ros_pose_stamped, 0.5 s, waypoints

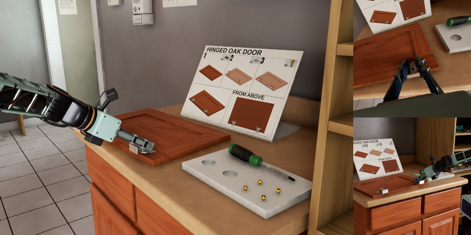R 676 165 43, 74 37 -57, 45 -89 1, 27. Base. Camera 583 -700 378, 21 93 -29, 97 -22 -3
pose: {position: {x: 0.6758, y: 0.1646, z: 0.0431}, orientation: {x: -0.861, y: -0.205, z: -0.455, w: 0.104}}
gripper: {position: 0.0273}
base: {forward: 0.0000, left: 0.0000, turn_left: 0.000}

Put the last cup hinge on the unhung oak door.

pose: {position: {x: 0.6758, y: 0.1646, z: 0.0616}, orientation: {x: -0.861, y: -0.205, z: -0.454, w: 0.104}}
base: {forward: 0.0001, left: 0.0000, turn_left: 0.000}
